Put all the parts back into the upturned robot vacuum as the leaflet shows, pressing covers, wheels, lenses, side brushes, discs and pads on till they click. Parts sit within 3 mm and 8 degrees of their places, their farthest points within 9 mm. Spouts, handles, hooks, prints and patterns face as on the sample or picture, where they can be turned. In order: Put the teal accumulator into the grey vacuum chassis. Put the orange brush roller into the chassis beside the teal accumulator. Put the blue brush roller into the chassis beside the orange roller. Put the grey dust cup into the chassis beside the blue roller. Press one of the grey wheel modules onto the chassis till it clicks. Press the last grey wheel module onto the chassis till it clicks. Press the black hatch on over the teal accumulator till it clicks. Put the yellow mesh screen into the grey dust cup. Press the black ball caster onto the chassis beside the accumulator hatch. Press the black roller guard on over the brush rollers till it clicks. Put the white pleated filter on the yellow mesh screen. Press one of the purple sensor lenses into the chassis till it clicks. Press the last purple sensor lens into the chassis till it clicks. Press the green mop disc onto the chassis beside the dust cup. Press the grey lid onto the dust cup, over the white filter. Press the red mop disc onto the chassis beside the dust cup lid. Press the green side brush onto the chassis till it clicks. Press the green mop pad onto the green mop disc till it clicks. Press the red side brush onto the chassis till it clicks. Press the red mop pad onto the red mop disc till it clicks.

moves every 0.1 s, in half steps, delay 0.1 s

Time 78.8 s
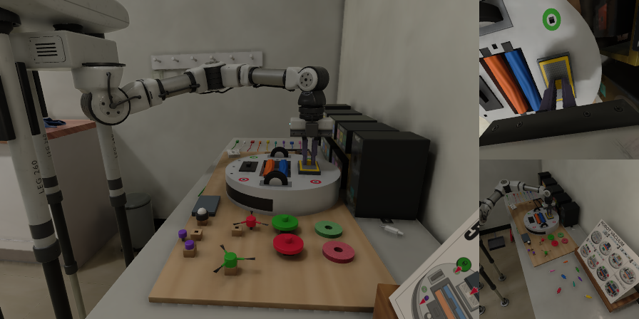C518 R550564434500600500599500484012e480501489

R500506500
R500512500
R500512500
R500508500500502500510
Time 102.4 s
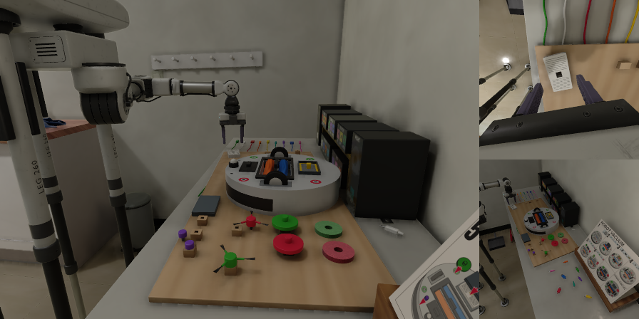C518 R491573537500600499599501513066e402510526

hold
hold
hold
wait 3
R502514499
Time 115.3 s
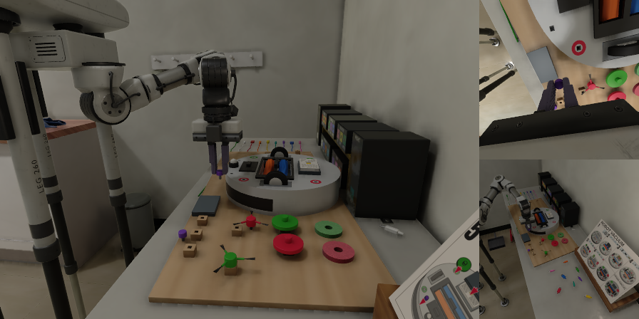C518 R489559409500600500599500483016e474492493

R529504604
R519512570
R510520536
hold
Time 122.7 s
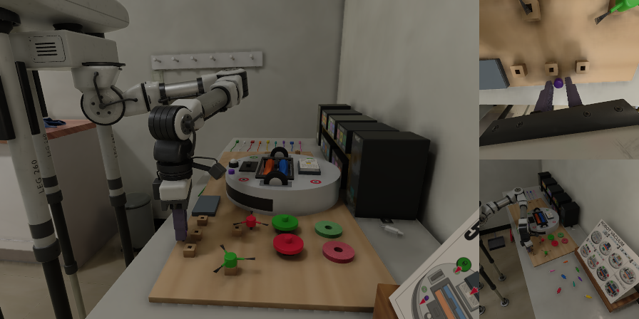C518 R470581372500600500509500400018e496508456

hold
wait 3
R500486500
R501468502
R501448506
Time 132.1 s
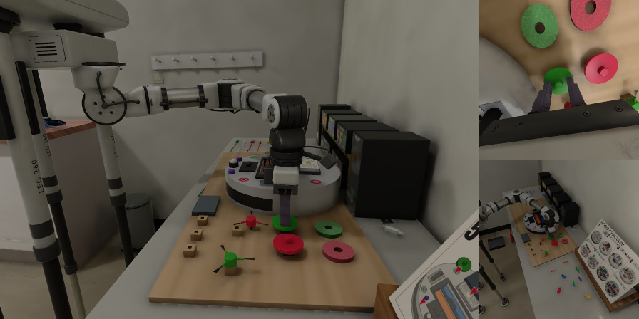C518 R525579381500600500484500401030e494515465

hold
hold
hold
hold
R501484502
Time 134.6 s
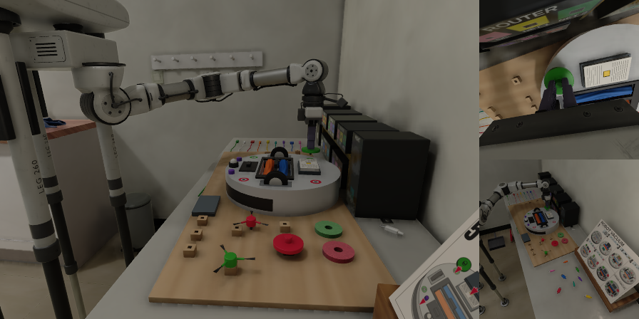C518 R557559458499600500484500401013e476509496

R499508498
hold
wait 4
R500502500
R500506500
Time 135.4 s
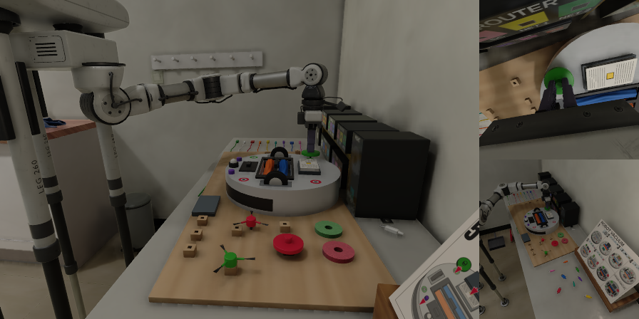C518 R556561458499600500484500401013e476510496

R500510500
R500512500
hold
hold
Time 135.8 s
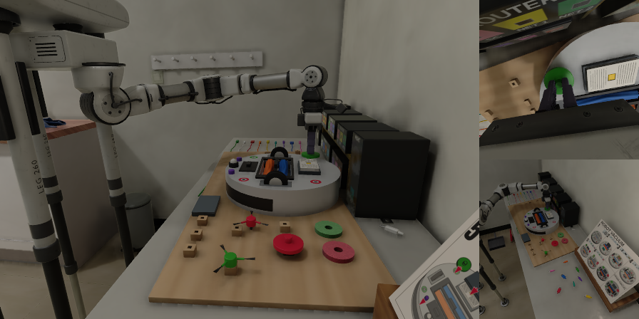C518 R556563458499600500484500401013e476511496

hold
R500510500
R500518500
R500522500
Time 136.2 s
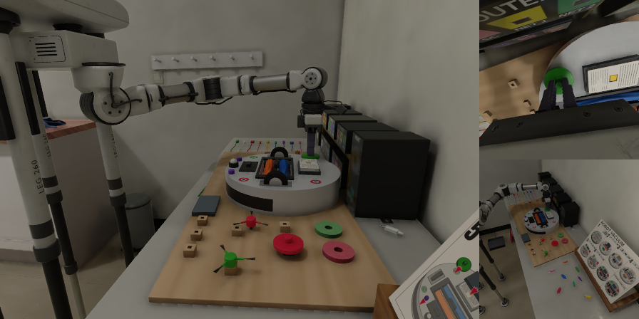C518 R556564458499600500484500401013e476511496

R500520500
R500528500
R500536500
R500542500
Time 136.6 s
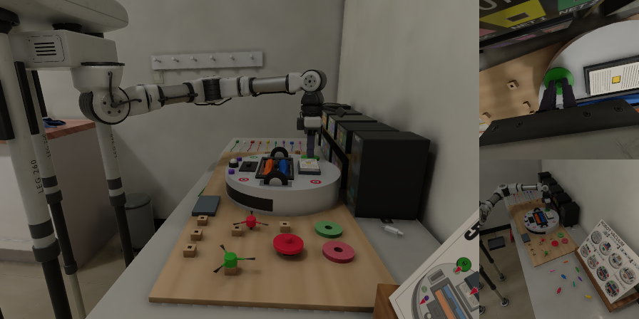C518 R556566458500600500483500401013e476512496

R500550500
hold
R500550500
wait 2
R502526499
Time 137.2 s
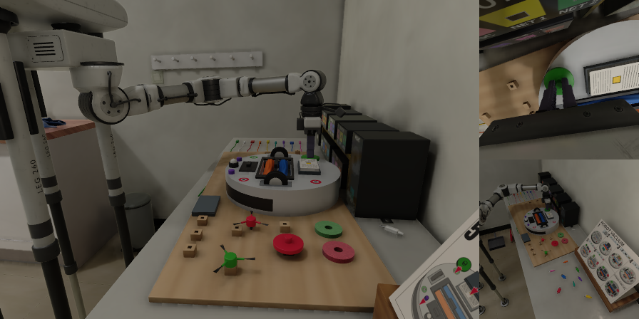C518 R556566458501600500483500401013e476513496

R502506499499500503510
R500502500501500502509
R500500500
hold
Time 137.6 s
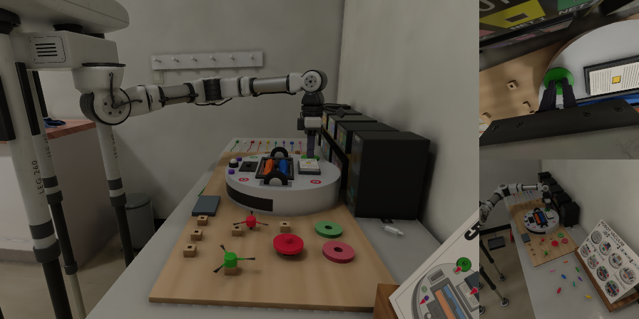C518 R556566459500600501483501401019e476512496

R501498497
R499478498498498501500
R490460494498494501500
R457466474500480500500
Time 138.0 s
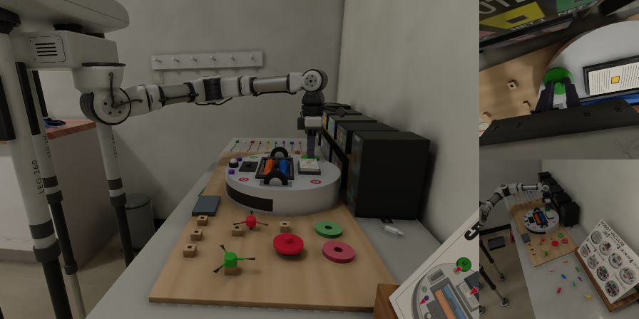C518 R556564458499600500484500401022e476511496

R420484452500464500540
R399496439500448500540
R392500436500436500540
R391502434498428501540e470498527
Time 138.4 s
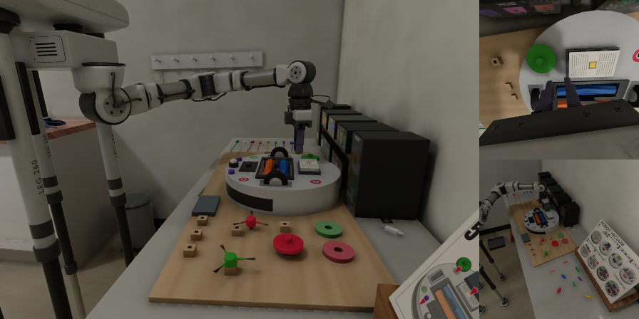C518 R543559450500600500507500400024e470508502

R391502434498422501535
R391502434498418501500
R391500434498416501500
R391500434498416501500
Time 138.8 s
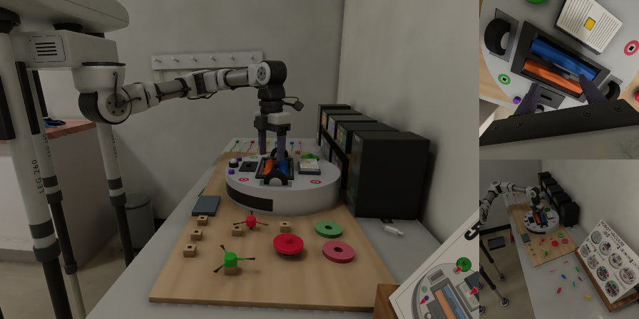C518 R520560436501600500558500419074e465506506

R389500435499420503500
R388502434499426503500
R390504433499434503500
R394514435498446501500
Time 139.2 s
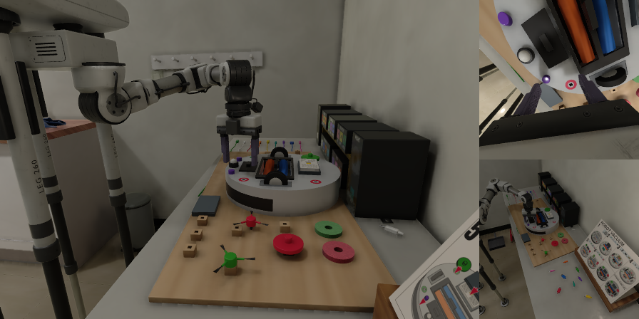C518 R498559422501600501593500463074e464500505

R404528441500460500500
R435558462501478502500
R470580481
R490572494
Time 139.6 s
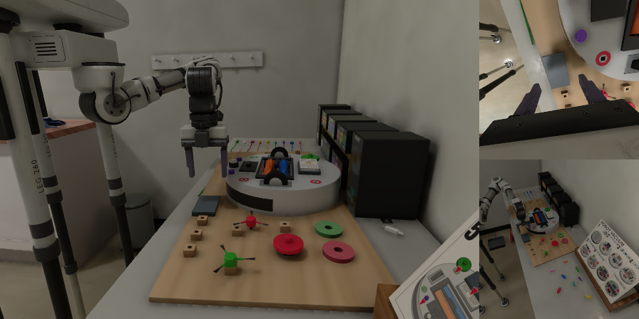C518 R479566411501600501600499492074e470497499

R497546499
R500522500
hold
hold
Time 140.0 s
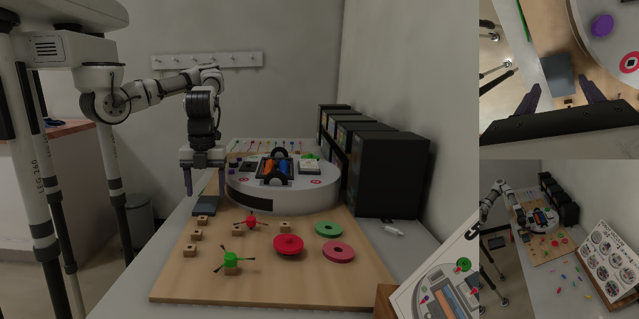C518 R478577410500600501600500493074e473502498

hold
hold
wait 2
R500512500
R501524502
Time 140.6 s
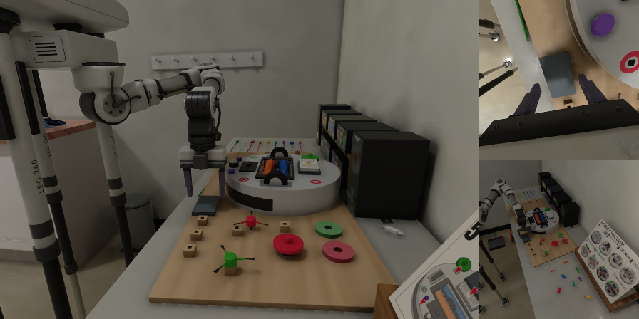C518 R478577410500600501600500493074e473502498

R501528502
R500526500
R500522500
R500516500
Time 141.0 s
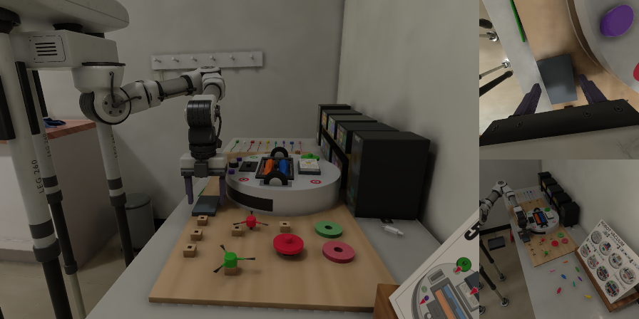C518 R478583410500600501600500493074e474504497

R500510500
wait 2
R500500500500500500460
R500500500500500500460
R500500500500500500460
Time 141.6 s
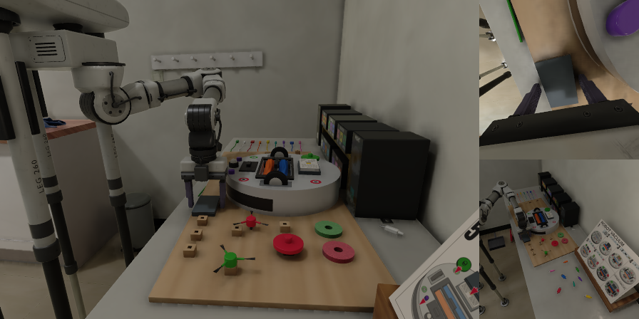C518 R478584410500600501600500493074e474506497

hold
R500500500500500500460
R500500500500500500490
R500500500500500500490
R500500500500500500490
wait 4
R500486500
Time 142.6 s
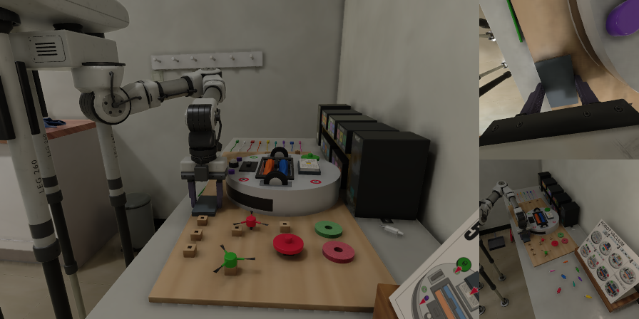C518 R478584410500600501600500493057e474506497

R500468500
R500446500
R500428500
R508406502e479462512
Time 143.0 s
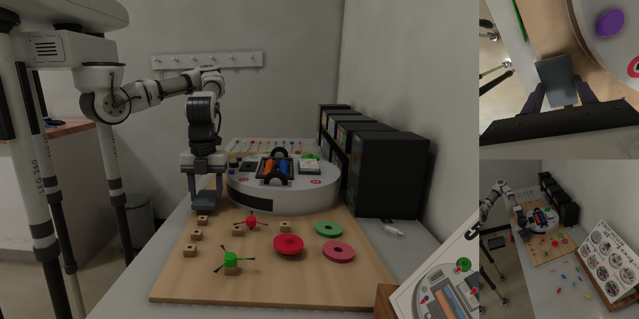C518 R478578410500600501600500492057e473502498

R523396507
R555412518500502500500
R586440528500504500500
R608470533500504500500
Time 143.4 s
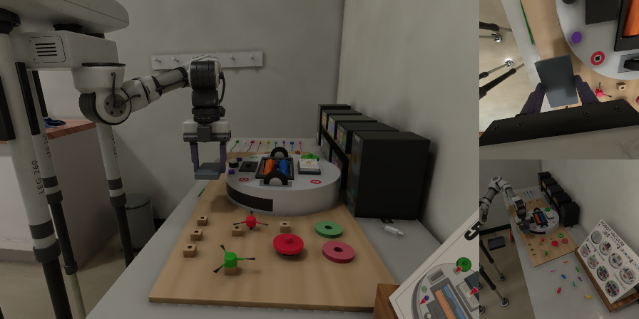C518 R484559412500600501600500492057e468495500

R617490537500506500500
R619500539500506500500
R619502539502506499500
R619502539
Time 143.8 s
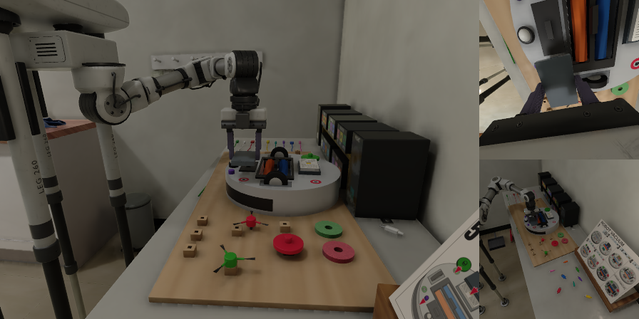C518 R507555420499600500599501488057e469497500

R619502539502504499500
R619502539501506497500
R617504537
R607514534
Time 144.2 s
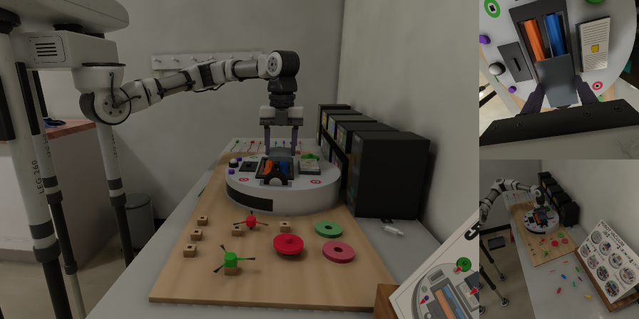C518 R531555428499600501599501484057e474500496

R589524529502502499500
R555530518
R523530507
R505520501
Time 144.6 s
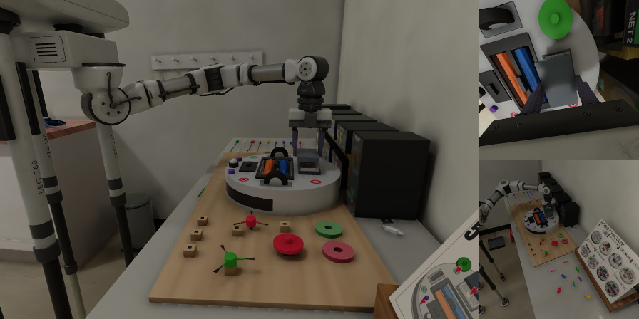C518 R549559434499600501599501483057e480503490

hold
hold
hold
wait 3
R500504500
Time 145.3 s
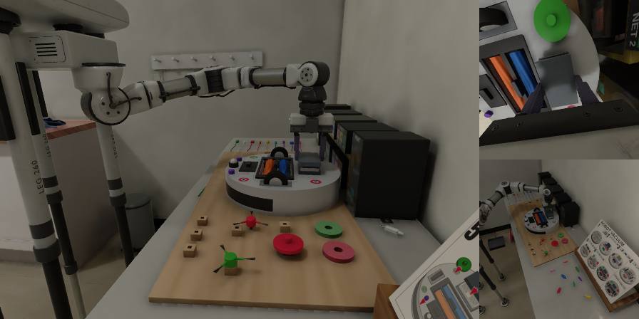C518 R550561434499600501599501483057e480504490

R500506500
R500512500
R500514500
R500510500
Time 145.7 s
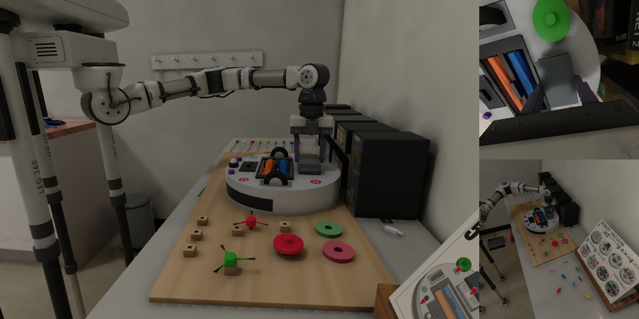C518 R550563434500600501599501483057e480505490

hold
R500500500
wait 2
R500504500
R500508500
R500518500
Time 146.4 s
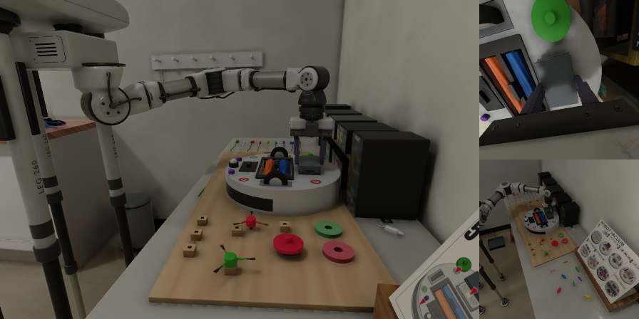C518 R550564434500600501599501483057e480506490

R500528500
R500540500
R500548500
R500550500
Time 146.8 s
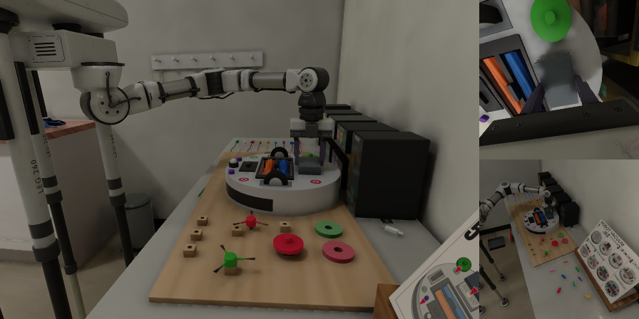C518 R550565434500600501599500483057e481506490

hold
hold
R500526500
R500506500501500502510
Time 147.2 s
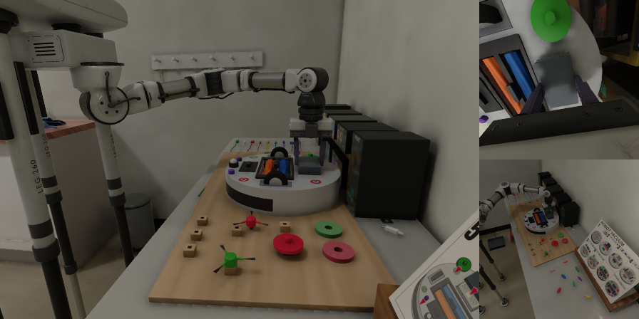C518 R550565434501600501599500483057e481506490

R500502500501500502509
hold
hold
R500496500
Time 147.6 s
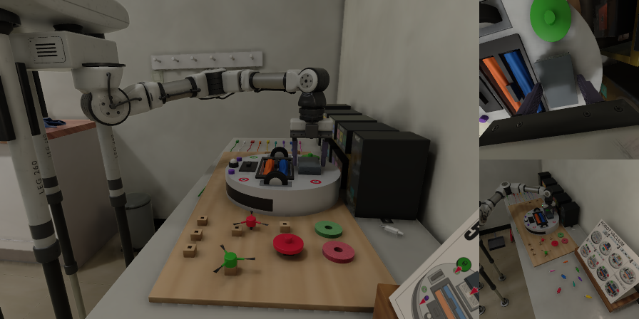C518 R550565434500600501599501483067e480506490

R500476500
R497458495
R486452464
R473460428500500500464
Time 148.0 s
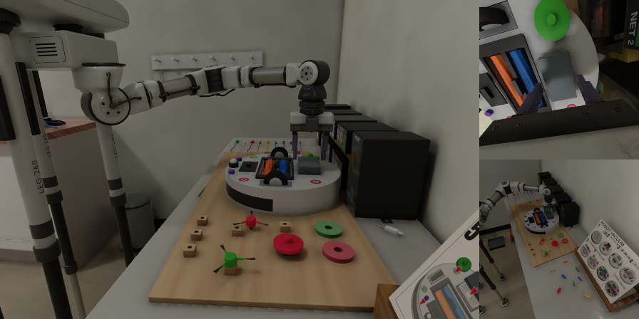C518 R549559433500600501599501483066e480504489

R464476400
R460492389
R458500386
R457500384
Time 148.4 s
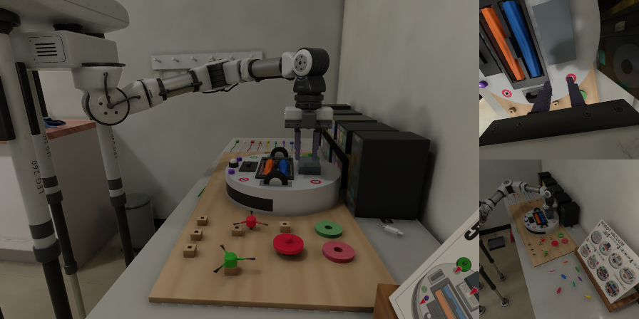C518 R542555412500600502599500483030e484500482

R457500384498500501500
R458500383
R457502384
R458504386
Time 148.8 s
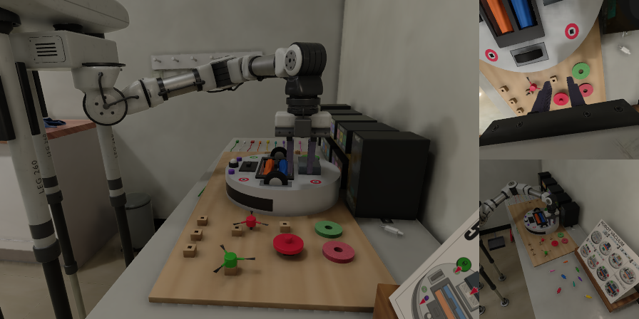C518 R533555388500600501599501483030e491499468

R460518389
R462536397
R471562424
R484576454
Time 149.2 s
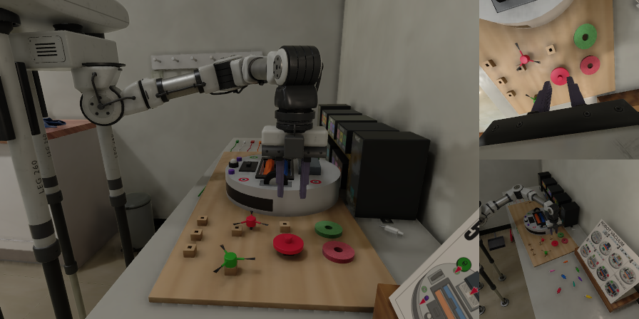C518 R525560365500600501599501483030e496500451

R495564480
R499542494
R498520501
hold
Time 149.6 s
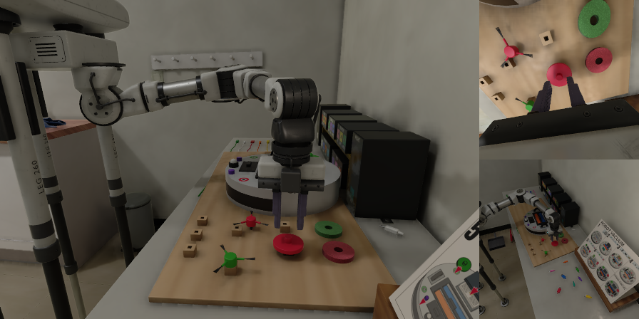C518 R524572361499600501599501483030e497506446

R501500502
hold
hold
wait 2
R502516499
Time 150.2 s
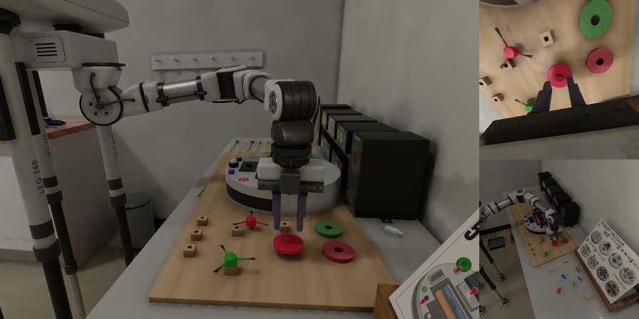C518 R524572362500600501599501483030e497506446

R502532499
R502536499
R501528502
R500516500
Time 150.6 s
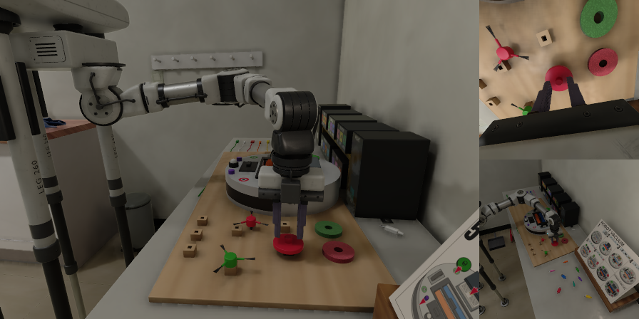C518 R524577361499600501599501483030e498509446

R500506500
hold
R500500500500500500470
hold
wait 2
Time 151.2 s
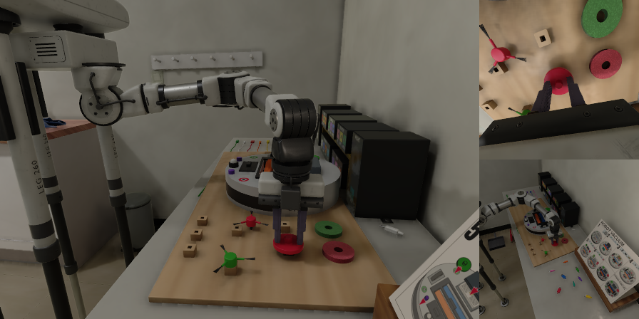C518 R524579361500600501599501483030e498510446

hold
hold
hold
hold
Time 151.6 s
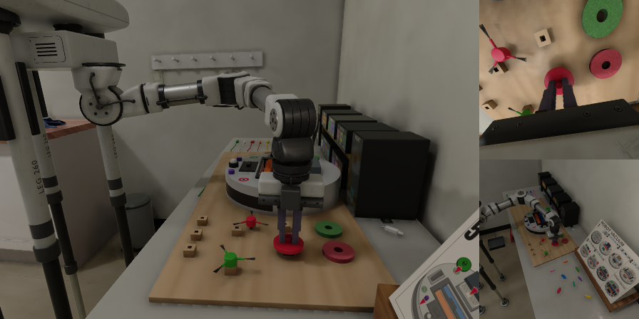C518 R524579361500600501599501483013e498510446

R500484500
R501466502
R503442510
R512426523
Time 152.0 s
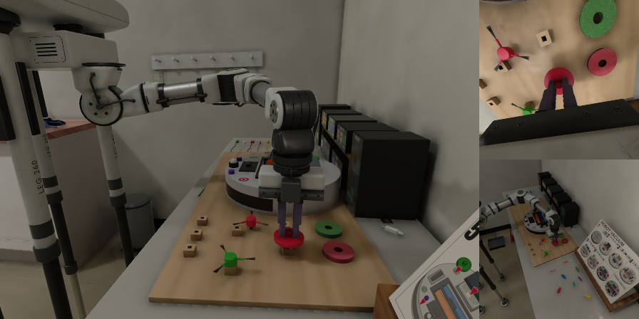C518 R524574362500600501599501483014e498508446

R527422549e490470541
R542432578
R553456601
R558480610
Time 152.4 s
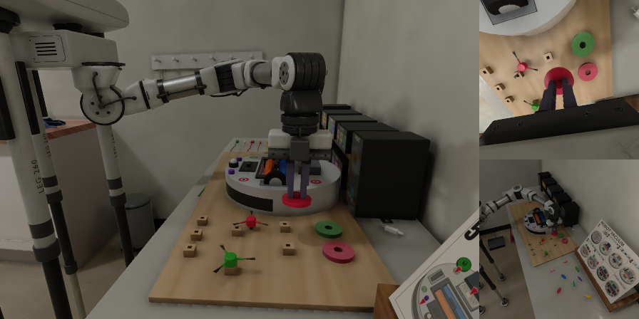C518 R531559374500600501599500483013e496502454

R561496615
R560500613
R556502606
R548504592
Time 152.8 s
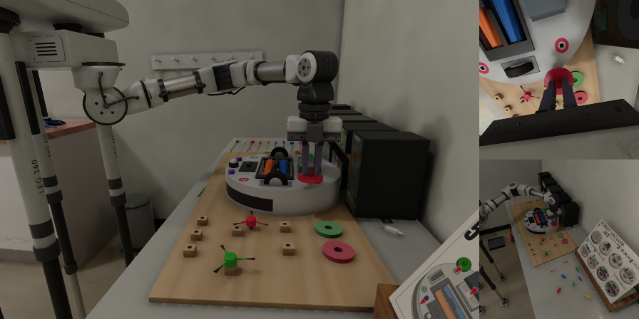C518 R543558398499600501599501483013e491501468

R532512562
R516520530
R505516509
hold
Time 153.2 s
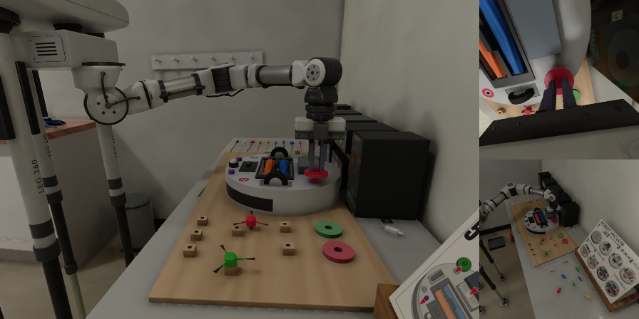C518 R548561409499600501599501483012e489503475

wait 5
R502502499
R502506499
R500510500
R500512500
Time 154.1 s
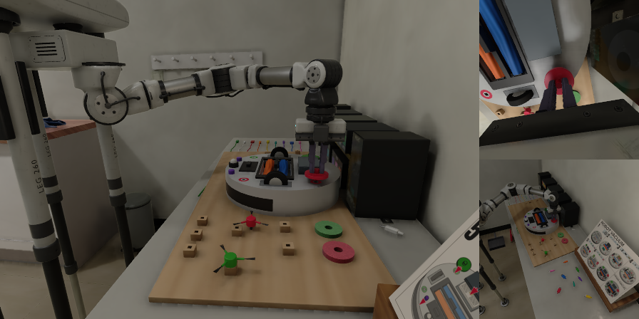C518 R549562409499600501599501483012e489504475

hold
hold
hold
R500508500
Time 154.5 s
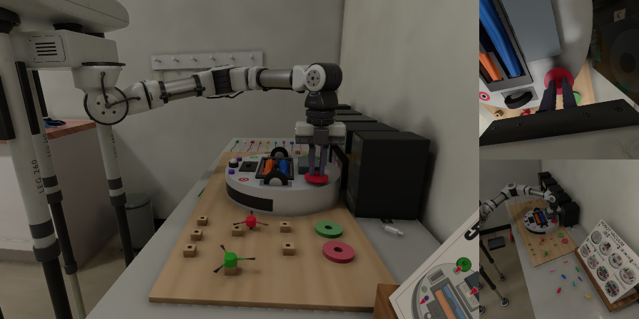C518 R549563409499600501599501483012e489504475

R500518500
R500526500
R500528500
R500538500
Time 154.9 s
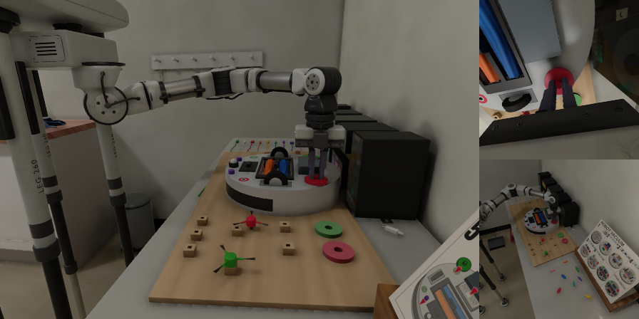C518 R549565409500600501599500483013e489505475

R501548502
R500548500
hold
hold
R500524500
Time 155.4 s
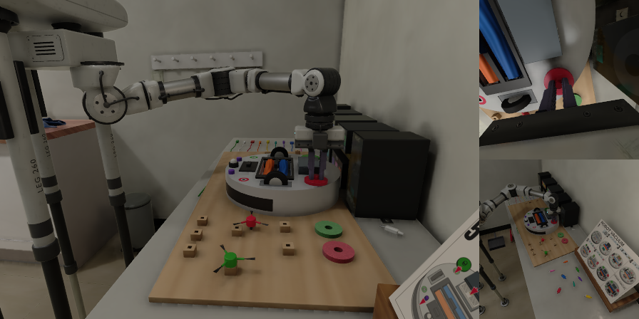C518 R549566409500600501599500483013e489506475

R500506500501500502510
R500502500500500500509
R500500500500500500500
hold
